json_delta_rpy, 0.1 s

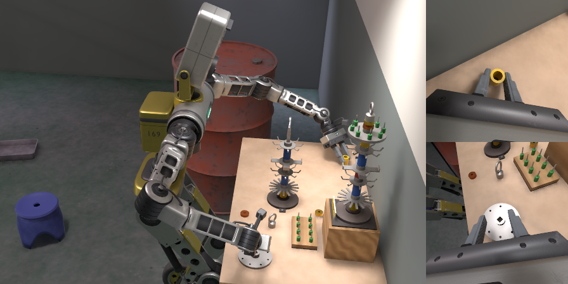R 310 -340 81, 9 72 -68, 99 -13 0, 46. L 649 283 31, 52 -51 -68, -70 -71 0, 27. Base. Camera 339 -1601 1205, -11 85 -52, 99 14 1

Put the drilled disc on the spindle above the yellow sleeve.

{"left": {"position": {"x": 0.0, "y": 0.0, "z": -0.5}, "grip": 0.01}}
